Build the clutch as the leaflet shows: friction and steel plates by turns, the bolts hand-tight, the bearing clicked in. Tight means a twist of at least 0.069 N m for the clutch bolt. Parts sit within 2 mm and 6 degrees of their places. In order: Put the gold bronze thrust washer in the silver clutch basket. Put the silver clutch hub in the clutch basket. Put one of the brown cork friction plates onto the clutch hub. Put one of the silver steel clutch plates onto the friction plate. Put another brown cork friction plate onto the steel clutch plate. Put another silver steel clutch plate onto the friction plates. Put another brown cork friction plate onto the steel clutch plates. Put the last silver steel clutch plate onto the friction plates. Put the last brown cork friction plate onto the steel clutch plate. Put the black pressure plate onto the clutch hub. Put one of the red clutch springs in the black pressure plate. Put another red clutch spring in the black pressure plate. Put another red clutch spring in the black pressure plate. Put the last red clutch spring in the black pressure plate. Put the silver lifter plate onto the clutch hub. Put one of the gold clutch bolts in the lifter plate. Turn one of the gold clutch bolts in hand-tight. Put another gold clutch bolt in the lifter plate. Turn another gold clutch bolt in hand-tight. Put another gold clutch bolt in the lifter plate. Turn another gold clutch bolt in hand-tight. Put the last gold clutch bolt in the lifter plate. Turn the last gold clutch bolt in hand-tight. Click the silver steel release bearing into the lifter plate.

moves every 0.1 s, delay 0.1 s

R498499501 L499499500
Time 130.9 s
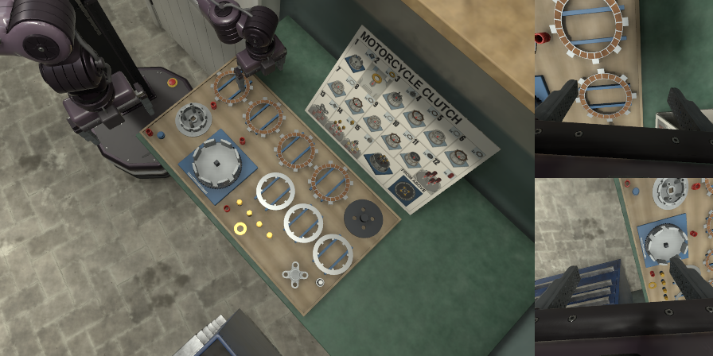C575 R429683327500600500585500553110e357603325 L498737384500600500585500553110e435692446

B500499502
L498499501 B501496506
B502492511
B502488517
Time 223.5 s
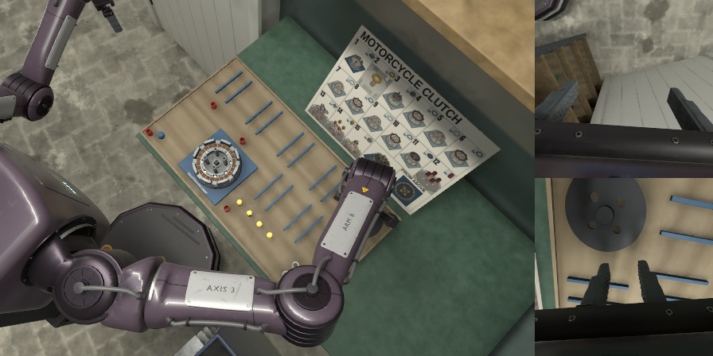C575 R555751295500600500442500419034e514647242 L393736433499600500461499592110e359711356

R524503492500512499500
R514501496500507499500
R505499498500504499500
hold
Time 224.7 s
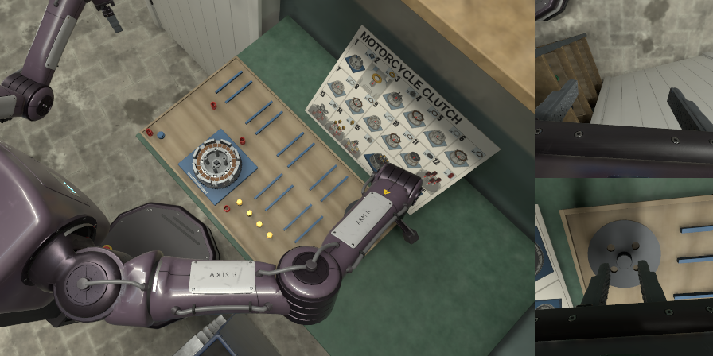C575 R568753291500600500426500433034e515650248 L393736433499600500461500592110e359711356

R498505500
R498512500
R498515500
R498513500
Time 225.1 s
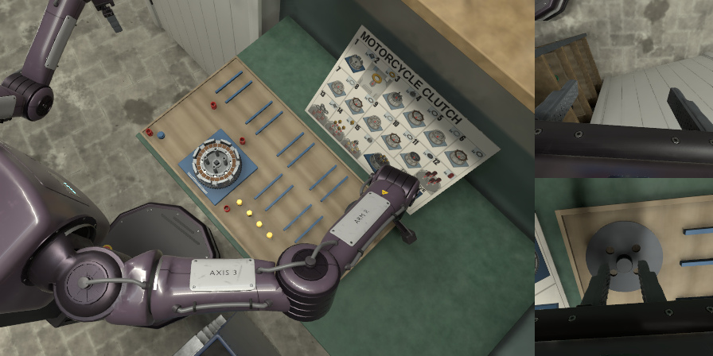C575 R568757292500600500426500433034e515653250 L393736433499600500461499592110e359711356

R498509500500500500500
R498505500
hold
R498499499
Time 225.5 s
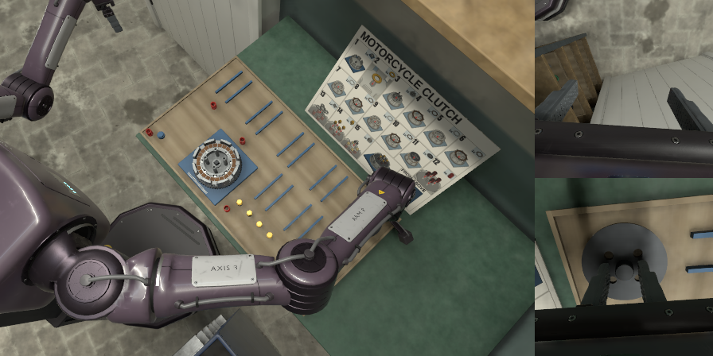C575 R568761292500600500426500433034e514654252 L393736433499600500461500592110e359711356

R498499499500500500466
hold
hold
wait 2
R498498500
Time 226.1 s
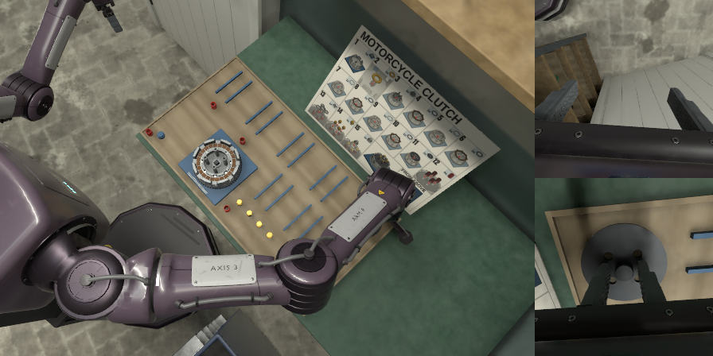C575 R568761292500600500426500433027e514655252 L393736433499600500461500592110e359711356

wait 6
R498498499
hold
hold
R497490500
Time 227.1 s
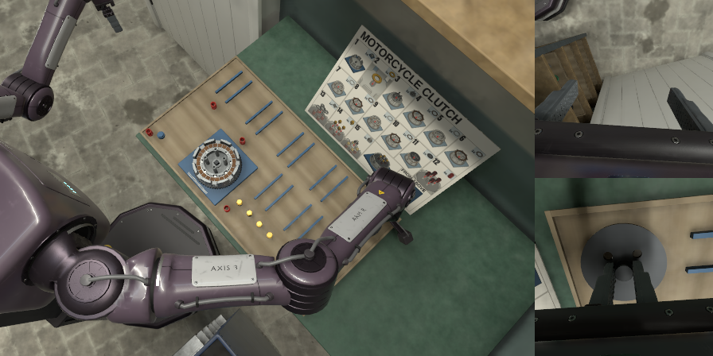C575 R568761292500600500426500433021e514654252 L393736433499600500461499592110e359711356

R494482501
R482478505e501485490
R469477509
R459478513
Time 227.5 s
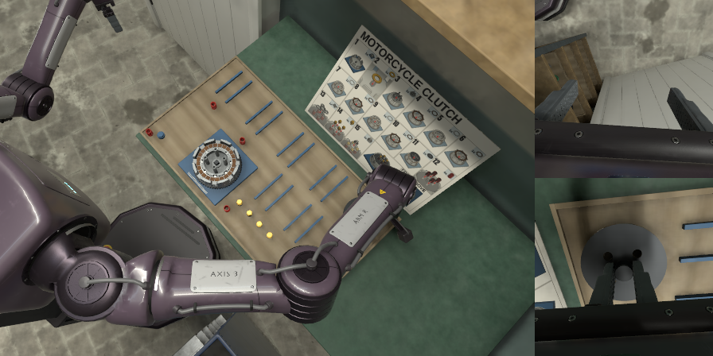C575 R564755293500600500426500433021e515650248 L394736434499600500461499592110e359711356

R454481515
R452484516
R452486516
R452487517e500495501
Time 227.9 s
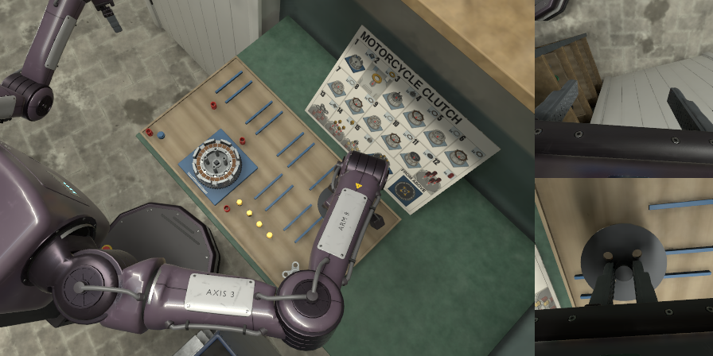C575 R543746300500600500426500433021e514646238 L393736433499600500461500592110e359711356

R452487517e501494505
R452488516e501495508
R452489516
R452490516
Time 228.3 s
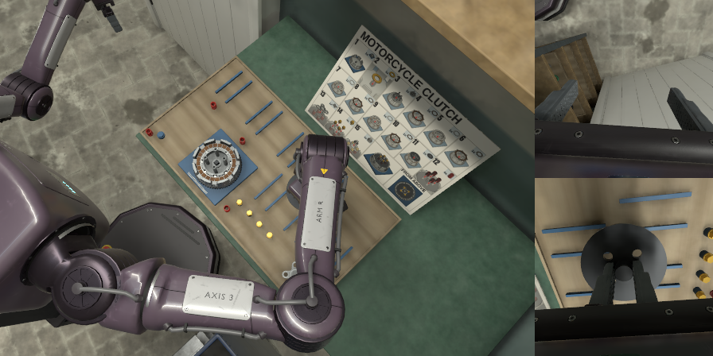C575 R525742307500600500426500433021e514644239 L393736434499600500461500592110e359711356

R451491517
R451492517
R452492516e500497527
R451493516e499497531
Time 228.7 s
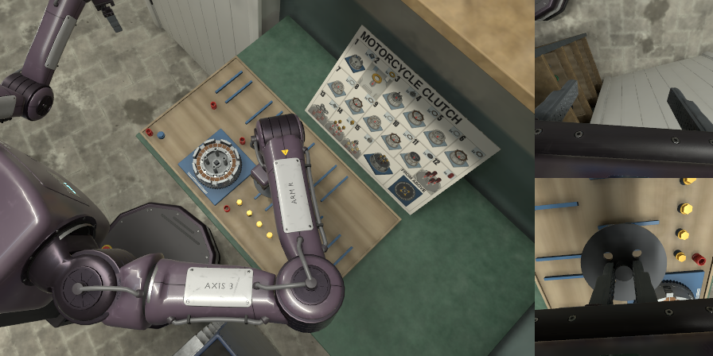C575 R504738315500600500426500433021e515644247 L393736434499600500461500592110e359711356

R451493517e497492535
R452495516e494489539
R454497516e492493540
R459500513
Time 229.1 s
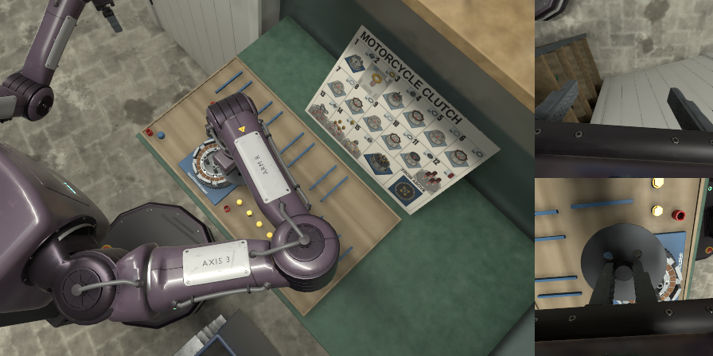C575 R483735323500600500426500433021e513640261 L393736434499600500461500592110e359711356

R467502510
R479504506
R489505503
R496503500
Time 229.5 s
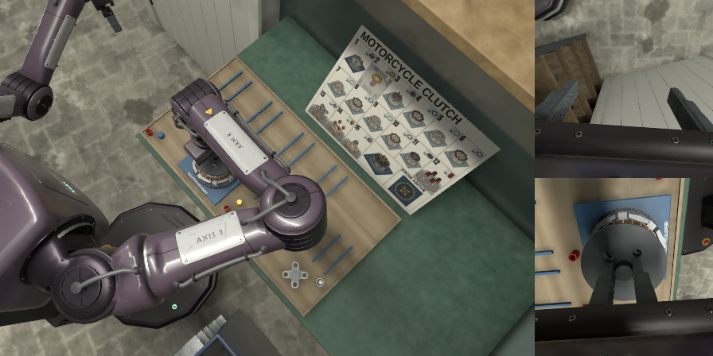C575 R468737328500600500426500433021e510641274 L393736434500600500461500592110e359711356

R499500499
hold
hold
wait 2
R501500499
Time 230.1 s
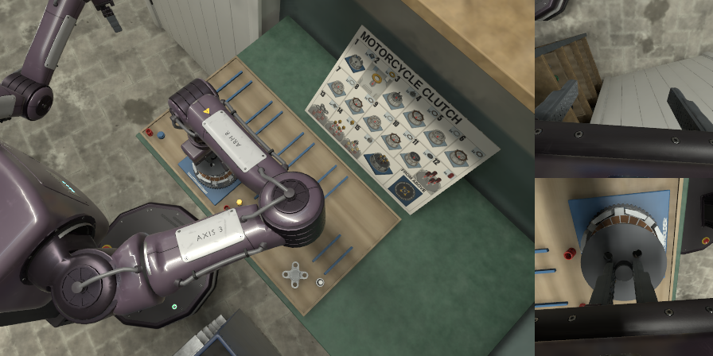C575 R467738329500600500426500433021e510642275 L393736434500600500461500592110e359711356

R502500498
R501500498
hold
hold
R499503499
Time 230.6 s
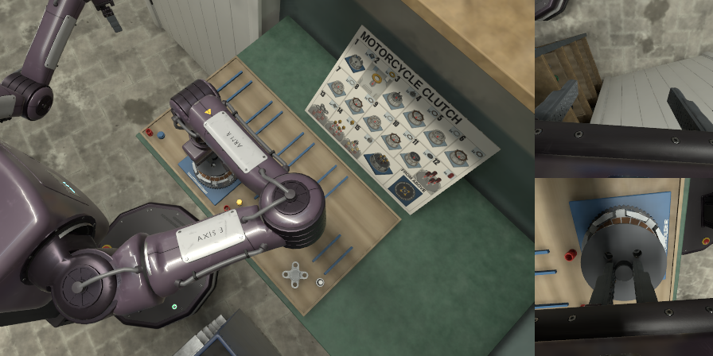C575 R468738328500600500426500433021e510642275 L393736434500600500461500592110e359711356

R500508499
R500510499
R500511499
R500514499
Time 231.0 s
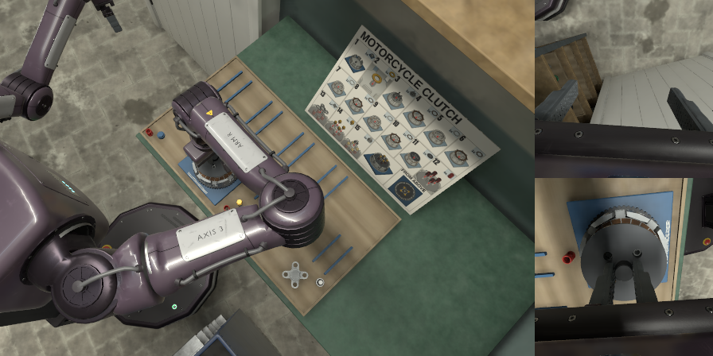C575 R468741328500600500426500433021e510644275 L393736434500600500461500592110e359711356

R499516499
R499513499
R500508499
R500503499
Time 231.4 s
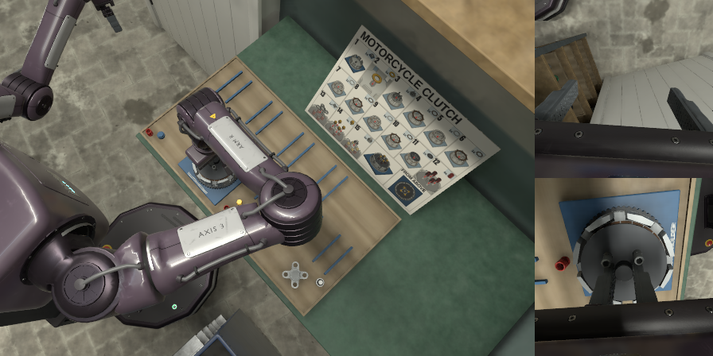C575 R468748329500600500426500433021e510648276 L393736434500600500461500592110e359711356

hold
hold
R500500499500500500514
R500500499500500500506
hold
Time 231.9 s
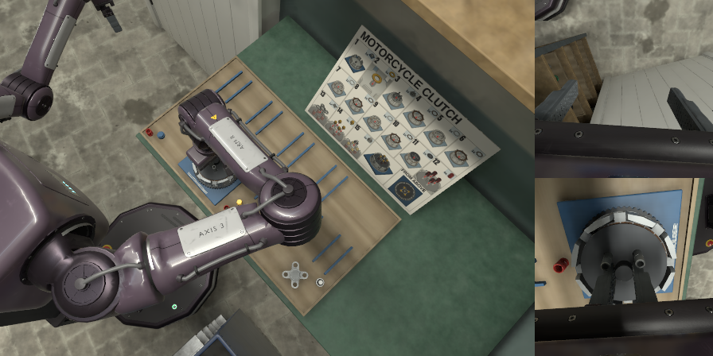C575 R468749329500600500426500433021e510648276 L393736434500600500461500592110e359711356

hold
hold
hold
R499494498e500495502
R499486498e499490501
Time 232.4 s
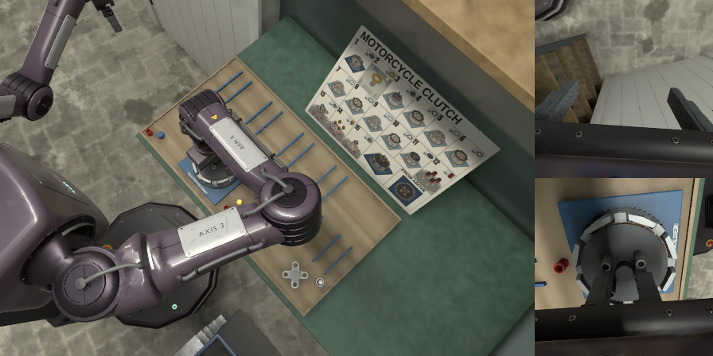C575 R468749329500600500426500433027e510648276 L393736434500600500461500592110e359711356

R501480500500499500500
R503477503500497500500
R511480511500490500500
R522488523500480500500
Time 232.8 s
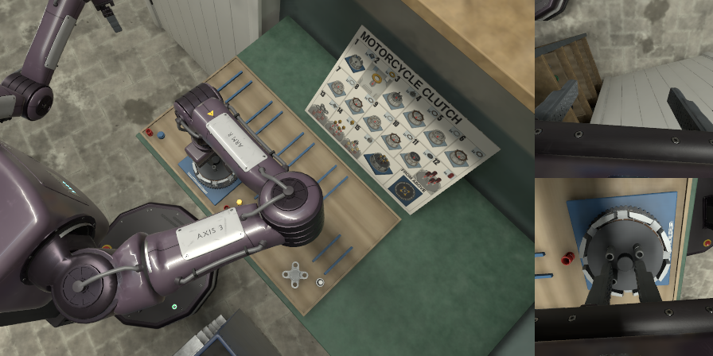C575 R469741329500600500427500431027e510643275 L393736434500600500461500592110e359711356

R528500530500474500500
R529512532500474500500
R524520526500478500500e491505520
R516524517501485499500e492507517
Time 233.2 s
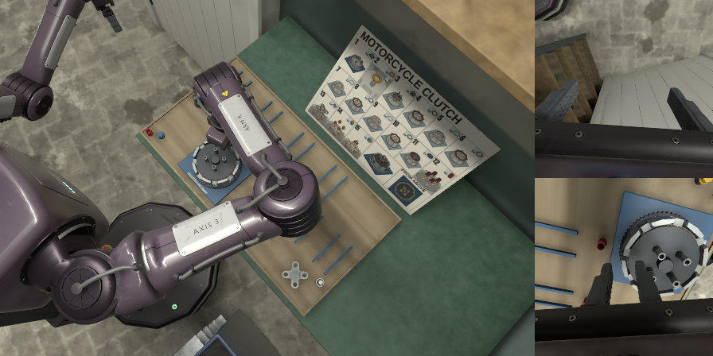C575 R480741341499600500455499411027e508642280 L393736434500600500461500592110e359711356

R508521508501491499500
R503515502
R501509500
hold
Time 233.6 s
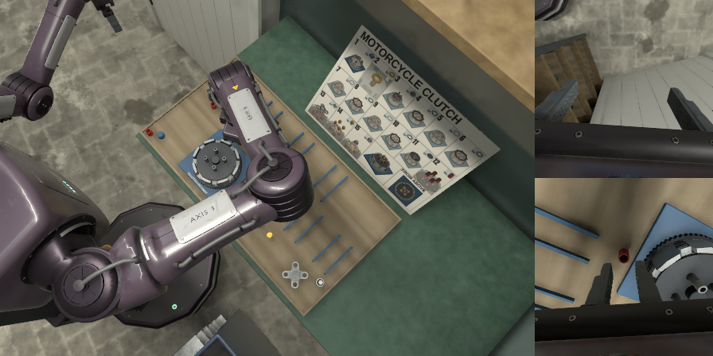C575 R485750347500600500470500405027e505645285 L393736434500600500461500592110e359711356

hold
hold
R499506498
R499513498
